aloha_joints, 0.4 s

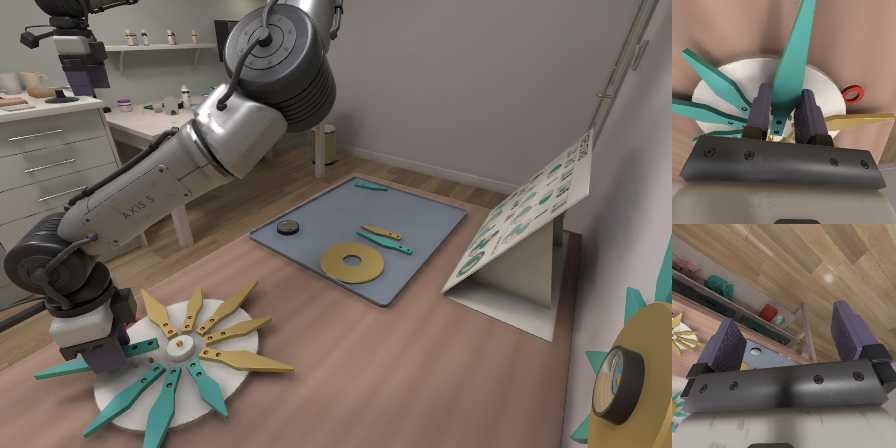R joints 72 22 -93 83 -106 78 -117, 553 -81 319, 0 0 -100, 0 -100 0, 94. L joints 17 41 -35 56 53 -59 8, 420 492 49, 0 -1 -100, 16 -99 1, 27. Torso joints 702. Base. Camera 188 863 451, -21 -83 -52, -97 23 2
[0.296, 0.713, -0.614, 0.971, 0.918, -1.037, 0.143, 0.29, 1.258, 0.390, -1.630, 1.446, -1.841, 1.362, -2.048, 1.00, 0.702, 0.000, 0.000, 0.000]

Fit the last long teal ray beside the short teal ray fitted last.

[0.320, 0.688, -0.604, 0.892, 0.914, -1.017, 0.153, 0.00, 1.258, 0.390, -1.630, 1.445, -1.841, 1.362, -2.049, 1.00, 0.702, 0.000, 0.000, 0.000]
